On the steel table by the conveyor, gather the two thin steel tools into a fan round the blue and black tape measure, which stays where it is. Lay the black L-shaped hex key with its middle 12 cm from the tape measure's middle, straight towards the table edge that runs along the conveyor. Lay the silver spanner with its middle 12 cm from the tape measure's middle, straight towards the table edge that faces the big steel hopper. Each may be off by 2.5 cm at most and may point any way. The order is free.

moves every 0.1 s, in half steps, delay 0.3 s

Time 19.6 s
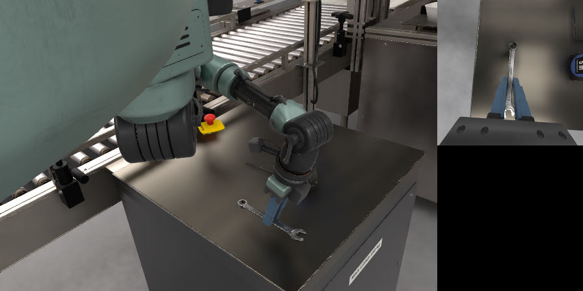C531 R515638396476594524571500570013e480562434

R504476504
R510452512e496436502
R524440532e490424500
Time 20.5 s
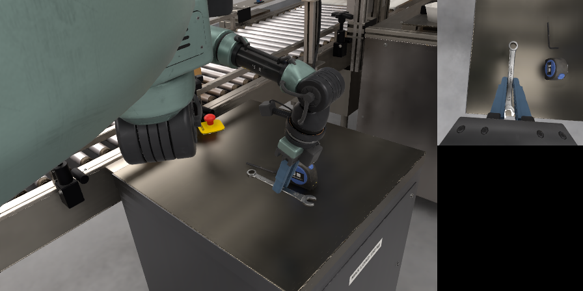C531 R523623407476594524571500570013e478548433

R568500590e534508498
R568508588e544514496
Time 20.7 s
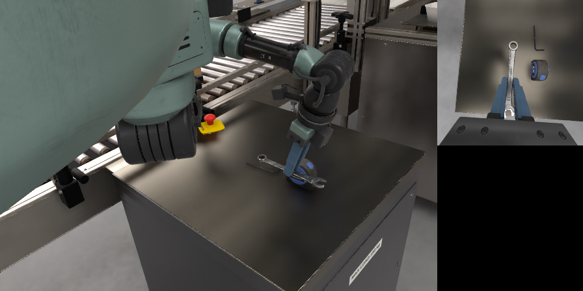C531 R530621416476594523571501570013e479547433

R568518588e548518494
R566530584e552528492
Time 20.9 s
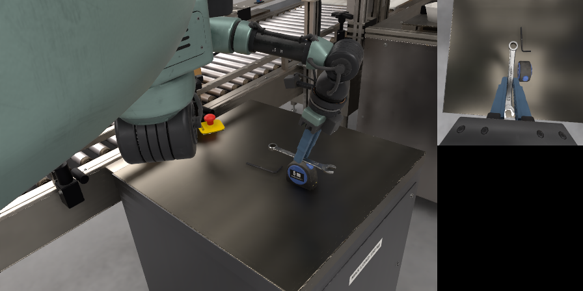C531 R537620426475594523571501570013e482547433

R562542580e558532488
R552562568e552542486
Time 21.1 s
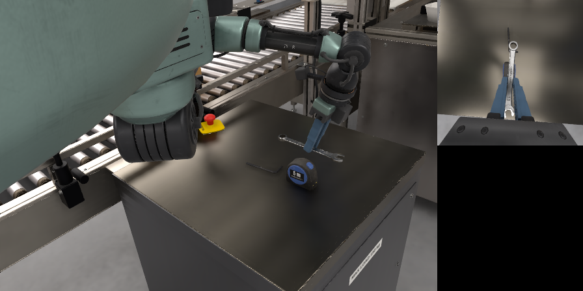C531 R545620436475594523571501571013e487548433

R542576554
R526578532
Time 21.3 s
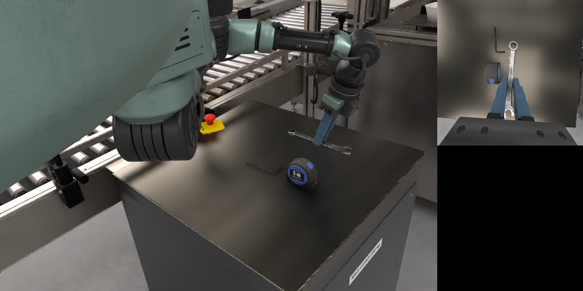C531 R552623445475594523571501571013e493551432

R514570516
R506554506
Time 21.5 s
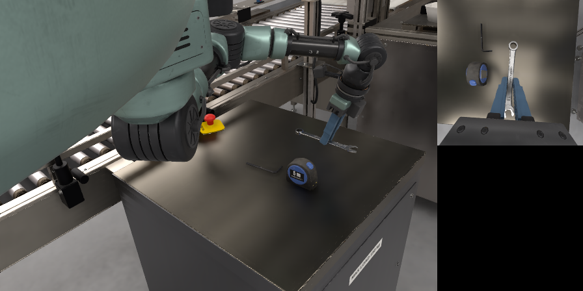C531 R557629453475594523571501571013e499555430

R500538500500500498527
R500520498
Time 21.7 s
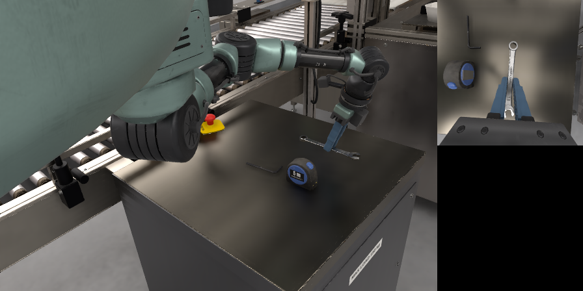C531 R560638457475594523571501571013e504561429

hold
R500502500
